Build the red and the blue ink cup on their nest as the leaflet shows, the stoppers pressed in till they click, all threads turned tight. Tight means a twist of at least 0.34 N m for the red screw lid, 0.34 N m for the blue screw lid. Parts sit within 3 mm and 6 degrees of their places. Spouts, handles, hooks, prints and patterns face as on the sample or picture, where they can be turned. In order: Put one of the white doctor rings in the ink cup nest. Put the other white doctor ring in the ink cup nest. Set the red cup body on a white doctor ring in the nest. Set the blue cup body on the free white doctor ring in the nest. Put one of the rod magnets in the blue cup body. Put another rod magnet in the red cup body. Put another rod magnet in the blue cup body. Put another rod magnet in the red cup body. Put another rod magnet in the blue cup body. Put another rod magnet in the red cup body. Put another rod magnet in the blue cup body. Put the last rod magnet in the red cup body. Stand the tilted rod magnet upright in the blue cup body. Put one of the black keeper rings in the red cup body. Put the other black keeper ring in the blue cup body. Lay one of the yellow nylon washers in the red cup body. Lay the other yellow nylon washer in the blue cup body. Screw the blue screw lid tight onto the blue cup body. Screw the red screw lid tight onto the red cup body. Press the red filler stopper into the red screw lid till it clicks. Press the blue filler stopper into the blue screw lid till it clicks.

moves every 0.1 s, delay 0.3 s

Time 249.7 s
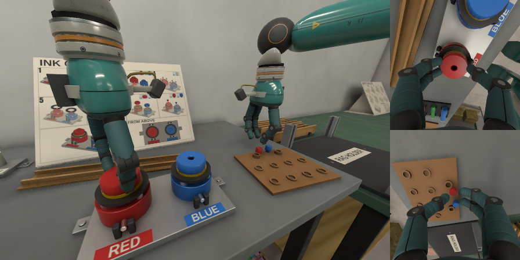C521 R543537337501600500474500597020t500481645i512518647m488518647e609470303 L472532294499600500563501422045t500530644i512469646m488468646e406469258 E477520

hold
L501505500500514500500
L501505500500525500500
L500505500499519500500
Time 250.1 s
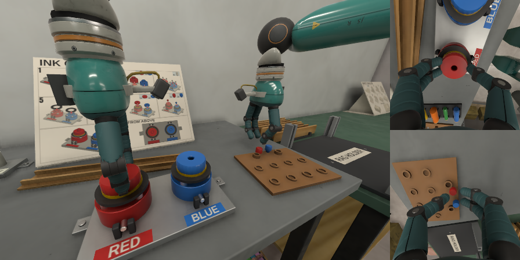C521 R543537337501600500474500597020t500481645i512518647m488518647e609470303 L472532294500600500550500414045t500530644i512469646m488468646e406469258 E477520

hold
Li500523493m500528492
hold
L498505499499502500500
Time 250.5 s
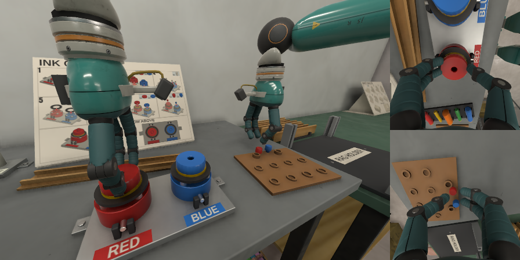C520 R545535335501600500473500596020t500481645i512518647m488518647e611468301 L475530291500600501531501405044t500530644i512471646m488468646e409466254 E477520

L498505499499508500500
L498505499499513500500
L498505499499510501500
hold
L498505500500503500500
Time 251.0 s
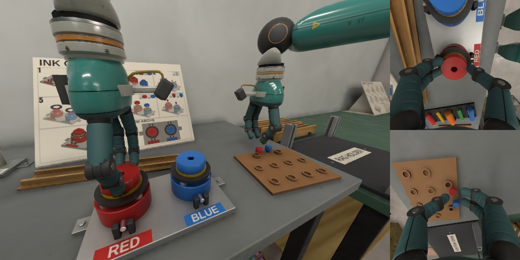C520 R545535335501600500473500596020t500481645i512518647m488518647e611468301 L475530291500600500525500403044t500530644i512471646m488468646e409467254 E477520

hold
L497505499499502500500
hold
R500501500500498500500 L498504500t500476492i500518495m500522495
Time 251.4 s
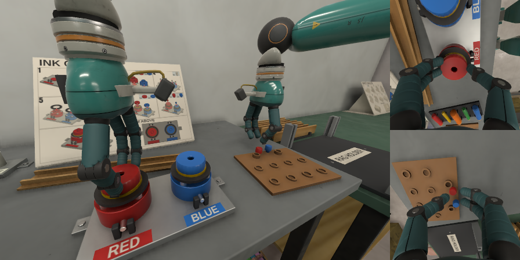C520 R545535335501600500473500596020t500481645i512518647m488518647e611468301 L475530291500600501519501402044t500530644i512471646m488468646e409467254 E477520

R501503499500490500500 L499502500499500501500t500492498i500506499m500508499
R503506497500482500500e503497497 L500500500t500501500i500499500m500499500e502496501
R504508497500482500500 L500500500500500500500t500502500i500498500m500498500
R503508497500485500500 Lt500502500i500497500m500497500
